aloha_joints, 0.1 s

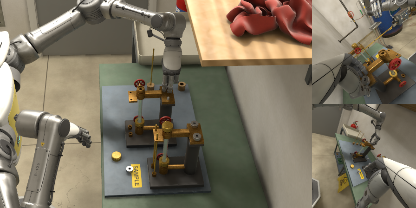R joints 44 89 15 131 -63 93 -153, 313 -260 298, 0 0 -100, 79 61 0, 104, tips 9 -10 133, 25 112 135, 7 113 135, -11 113 131. L joints 105 48 -77 72 136 -76 -50, 685 74 254, 0 0 -100, 11 99 0, 33, tips 14 -26 134, 26 -74 136, 7 -75 135, -11 -45 64. Torso joints 626. Base. Camera 385 -1308 1472, 14 72 -68, 99 -14 5
[1.824, 0.837, -1.344, 1.262, 2.379, -1.319, -0.865, 0.32, 0.014, -0.026, 0.134, 0.026, -0.074, 0.136, 0.007, -0.075, 0.135, -0.011, -0.045, 0.064, 0.762, 1.557, 0.255, 2.292, -1.098, 1.623, -2.668, 1.00, 0.009, -0.010, 0.133, 0.025, 0.112, 0.135, 0.007, 0.113, 0.135, -0.011, 0.113, 0.131, 0.626, 0.000, 0.000, 0.000]

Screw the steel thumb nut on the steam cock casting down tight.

[1.824, 0.837, -1.344, 1.262, 2.379, -1.319, -0.865, 0.33, 0.015, -0.026, 0.134, 0.026, -0.075, 0.136, 0.007, -0.076, 0.135, -0.011, -0.044, 0.070, 0.762, 1.557, 0.255, 2.293, -1.098, 1.623, -2.668, 1.00, 0.009, -0.010, 0.133, 0.025, 0.112, 0.135, 0.007, 0.113, 0.135, -0.011, 0.113, 0.131, 0.626, 0.000, 0.000, 0.000]
